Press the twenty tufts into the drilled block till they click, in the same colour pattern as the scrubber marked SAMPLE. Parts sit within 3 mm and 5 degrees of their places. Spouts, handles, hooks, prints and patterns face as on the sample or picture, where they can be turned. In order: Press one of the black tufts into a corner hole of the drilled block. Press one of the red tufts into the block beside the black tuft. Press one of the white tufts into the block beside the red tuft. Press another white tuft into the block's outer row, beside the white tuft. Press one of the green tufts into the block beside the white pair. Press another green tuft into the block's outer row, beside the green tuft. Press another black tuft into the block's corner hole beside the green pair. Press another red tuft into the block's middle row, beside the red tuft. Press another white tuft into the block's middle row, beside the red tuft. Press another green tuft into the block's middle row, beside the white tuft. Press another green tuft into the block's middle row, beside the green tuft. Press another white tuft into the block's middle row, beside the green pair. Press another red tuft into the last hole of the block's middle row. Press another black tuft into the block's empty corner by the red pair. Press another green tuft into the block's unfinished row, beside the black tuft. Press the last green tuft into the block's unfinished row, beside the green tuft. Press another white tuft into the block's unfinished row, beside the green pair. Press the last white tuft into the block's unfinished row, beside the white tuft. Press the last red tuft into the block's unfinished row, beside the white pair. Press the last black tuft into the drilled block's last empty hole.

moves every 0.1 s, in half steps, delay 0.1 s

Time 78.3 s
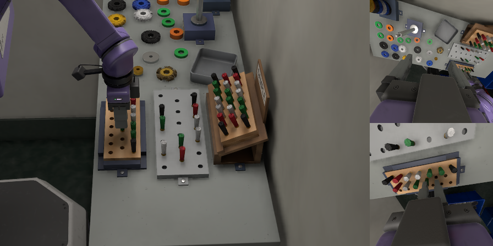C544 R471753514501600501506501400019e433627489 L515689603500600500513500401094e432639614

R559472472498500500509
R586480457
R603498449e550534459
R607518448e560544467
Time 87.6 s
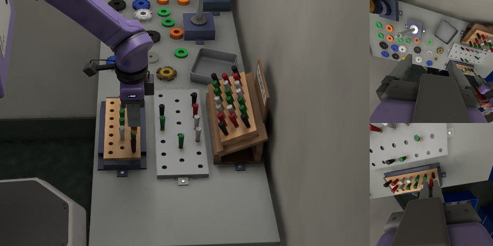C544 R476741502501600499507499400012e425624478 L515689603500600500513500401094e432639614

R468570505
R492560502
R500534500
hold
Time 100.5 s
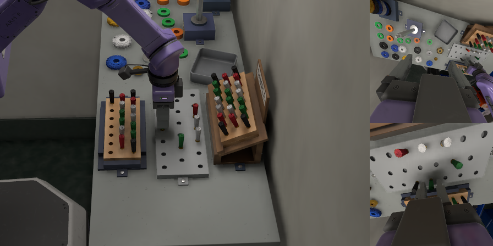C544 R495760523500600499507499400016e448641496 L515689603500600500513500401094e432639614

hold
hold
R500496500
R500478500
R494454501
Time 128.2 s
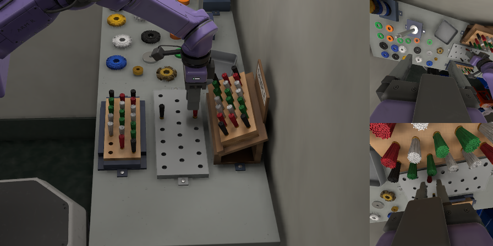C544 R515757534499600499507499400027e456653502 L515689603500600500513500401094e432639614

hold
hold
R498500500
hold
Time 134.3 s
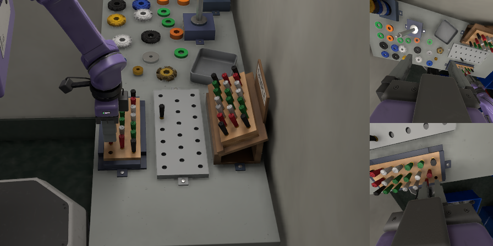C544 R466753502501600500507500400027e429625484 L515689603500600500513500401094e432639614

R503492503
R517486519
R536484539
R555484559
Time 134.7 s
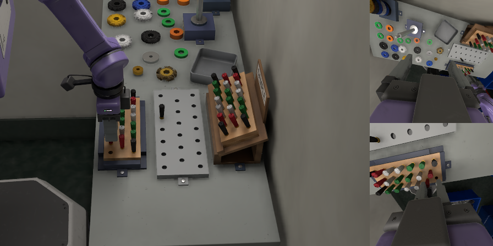C544 R468751505500600500507500400027e429625485 L515689603500600500513500401094e432639614

R567488573
R574492579
R575496581
R574502579
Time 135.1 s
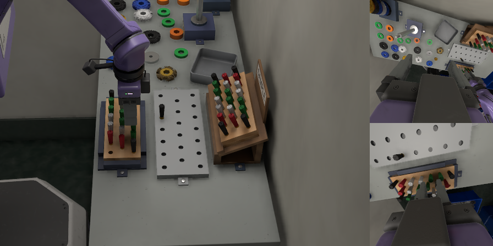C544 R480750517500600499507499400027e435629492 L515689603500600500513500401094e432639614

R572506579
R569518574
R561530566
R541548544
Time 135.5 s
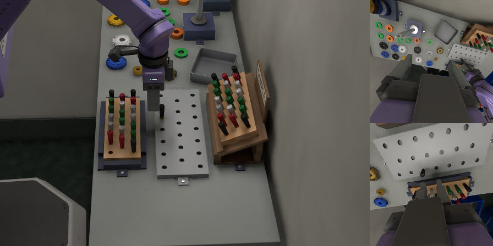C544 R492752530500600499507499400027e443636500 L515689603500600500513500401094e432639614

R520556522
R505546505
hold
R500508498
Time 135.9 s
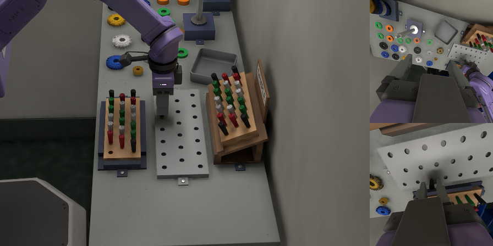C544 R495760533500600500507500400027e448642503 L515689603500600500513500401094e432639614

hold
hold
R500500500500500500473
hold
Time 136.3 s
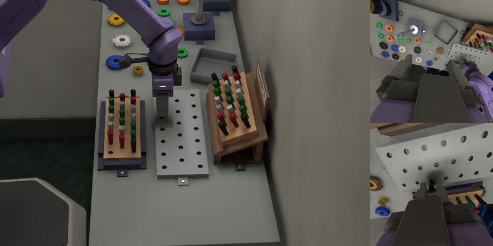C544 R495760533500600500507500400016e448642503 L515689603500600500513500401094e432639614

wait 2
R500498500
R500484500
R497468497
R483448479
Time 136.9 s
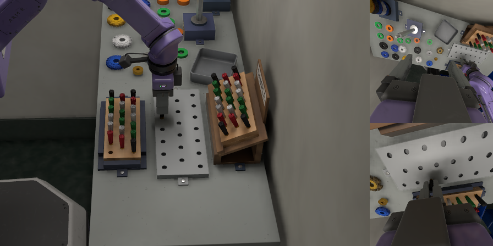C544 R495759533500600500507500400012e447641503 L515689603500600500513500401094e432639614

R463438457
R445432433
R432434420e432434430
R428440412
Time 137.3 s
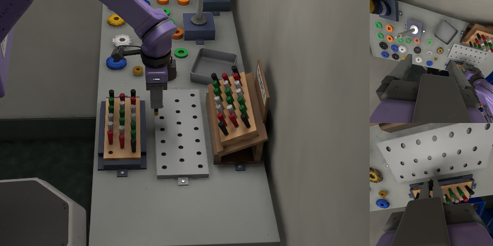C544 R488749526501600500507500400012e437631494 L515689603500600500513500401094e432639614

R425448411
R425464409
R425482411
R429506416
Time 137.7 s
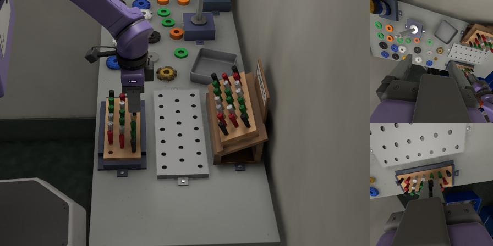C544 R476740511501600500507500400012e424622482 L515689603500600500513500401094e432639614

R437530427
R459556450
R479572474
R494558491
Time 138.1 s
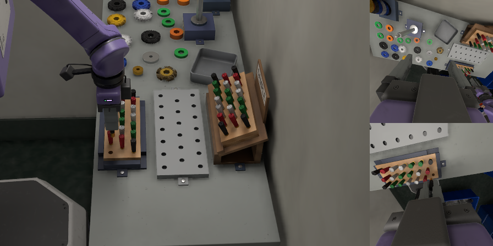C544 R466746499500600500507500400012e424623479 L515689603500600500513500401094e432639614

hold
R500508500
hold
hold
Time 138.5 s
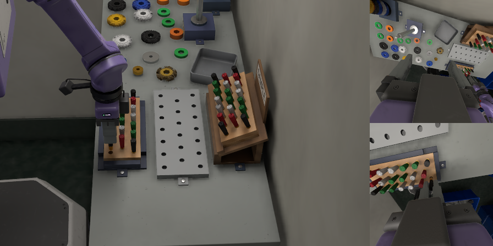C544 R466752499500600500507500400012e427624481 L515689603500600500513500401094e432639614

R500508500
R500518502
R500530500
R500536500
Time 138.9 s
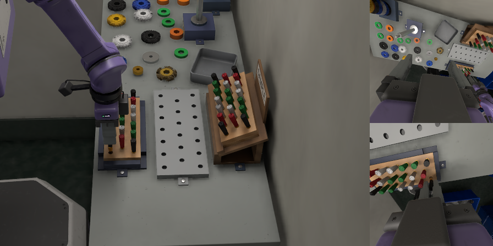C544 R466753499500600500507500400012e430625482 L515689603500600500513500401094e432639614

R500528500
R500516500
hold
hold
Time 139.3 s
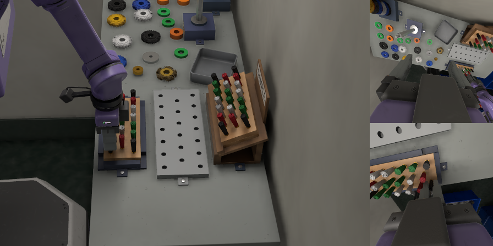C544 R466757499500600500507499400013e433627484 L515689603500600500513500401094e432639614

hold
R500502500500500500510
R500502500500500500506
hold
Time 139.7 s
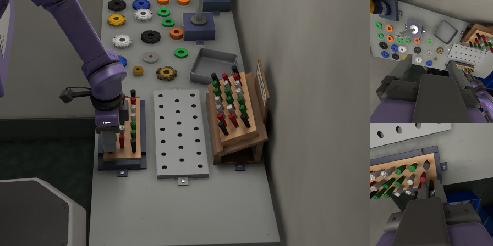C544 R466758499500600499507499400021e433627484 L515689603500600500513500401094e432639614

hold
R500496500
R500474500
R501454498
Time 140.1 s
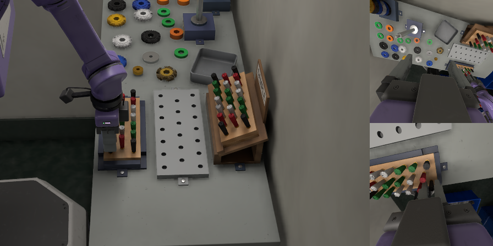C544 R466757499500600500507500400019e432626484 L515689603500600500513500401094e432639614

R501458485
R498480474
R498508476
R501524487
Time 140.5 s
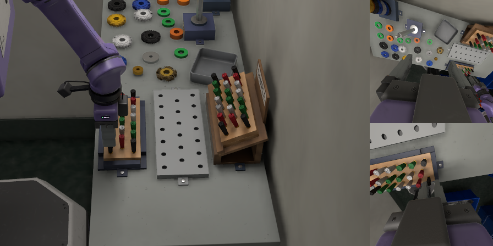C544 R466752496500600500507500400019e427624480 L515689603500600500513500401094e432639614

R501528496
R500526500
R500528500
hold
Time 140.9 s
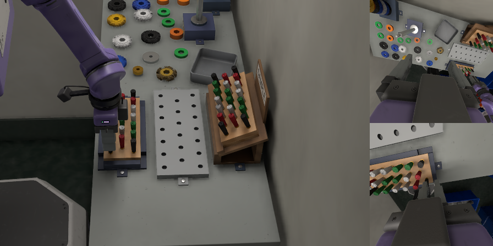C544 R466753495501600500507500400018e429625480 L514689603500600500513500401094e432638614

hold
hold
hold
R500492498
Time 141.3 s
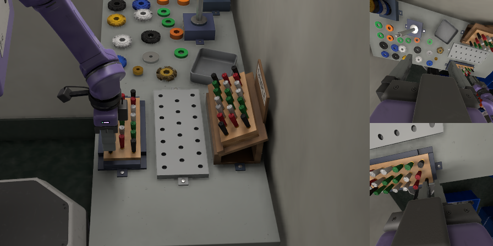C544 R466753495501600501507501400018e429625479 L514689603500600500513500401094e432639614

R500462498e460484487
R501446496
R499444494
R498456490
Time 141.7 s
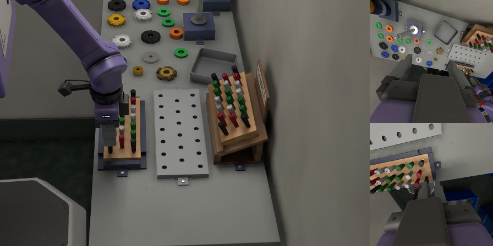C544 R466747495500600500507500400019e422622476 L515689603500600500513500401094e432639614

R492464492501500504500e475502436
R498468490e486536355
R496470493501498504500e498588285
R506466482500500498540e503642261
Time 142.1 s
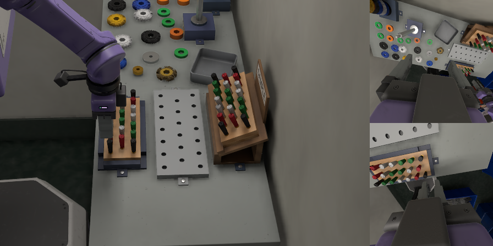C544 R465741494498600500507501400019e418627456 L515689603500600500513500401094e432639614

R511460469499502496540e493682280
R512452454497502495540e483710317
R510450446497502497536e476712364
R508450430
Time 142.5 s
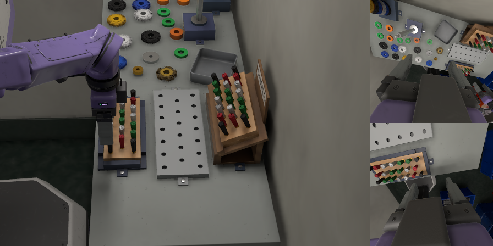C544 R466733487500600500507500400094e416660422 L515689603500600500513500401094e432639614

R507454410
R506466402
R505478406e469638491
R501490434e475570498
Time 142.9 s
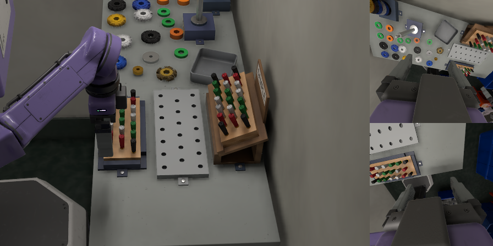C544 R468726472501600501506501400094e410694414 L515689602500600500513500401094e432639614

hold
hold
R498498500
hold
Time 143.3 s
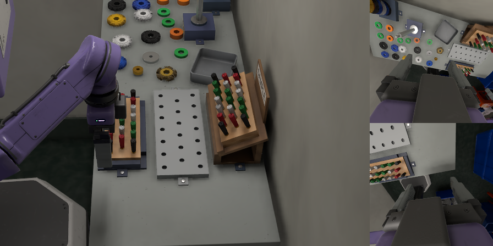C544 R468726467500600500506499400094e408697414 L515689603500600500513500401094e432639614

hold
hold
hold
hold
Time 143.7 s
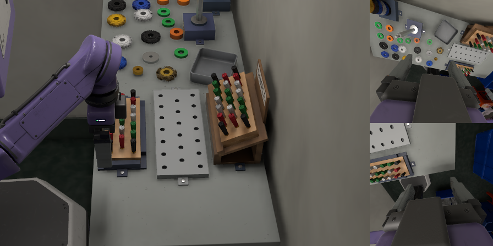C544 R468726467500600499506499400094e408697414 L515689603500600500513500401094e432639614

hold
hold
hold
hold
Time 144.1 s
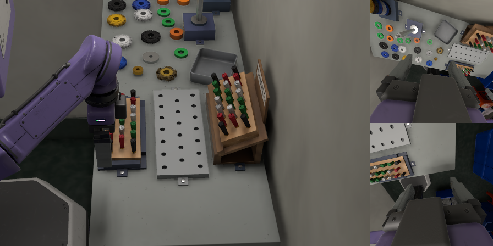C544 R468726467500600499507499400094e408697414 L515689603500600500513500401094e432639614

hold
hold
hold
hold
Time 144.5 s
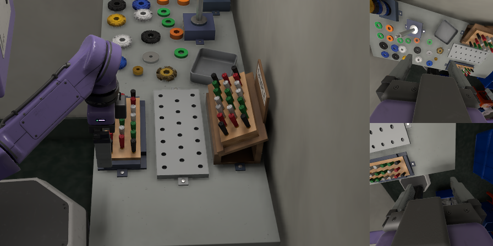C544 R468726467500600499507499400094e408697414 L515689603500600500513500401094e432639614

done
